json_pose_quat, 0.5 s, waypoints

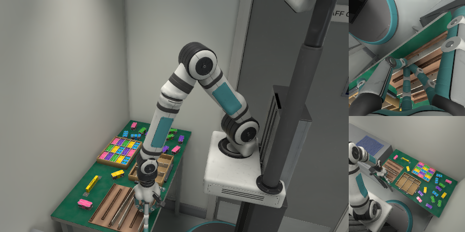R 378 209 28, 0 0 -100, 100 -5 0, 8, tips 0 -12 146, 112 -37 130, 7 10 147, -7 10 147, -111 -36 131. Base. Camera 144 918 917, 17 -84 -51, -97 -22 4
{"arm": {"position": [0.378, 0.209, 0.028], "rotation": [0.000, 0.726, 0.688, -0.001], "gripper": 0.008, "thumb": [0.000, -0.012, 0.146], "index": [0.112, -0.037, 0.130], "middle": [0.007, 0.010, 0.147], "ring": [-0.007, 0.010, 0.147], "little": [-0.111, -0.036, 0.131]}, "base": [0.000, 0.000, 0.000]}

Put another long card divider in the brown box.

{"arm": {"position": [0.379, 0.209, 0.028], "gripper": 0.000, "thumb": [0.000, -0.007, 0.146], "index": [0.113, -0.037, 0.129], "middle": [0.003, 0.004, 0.147], "ring": [-0.003, 0.003, 0.147], "little": [-0.113, -0.037, 0.129]}}
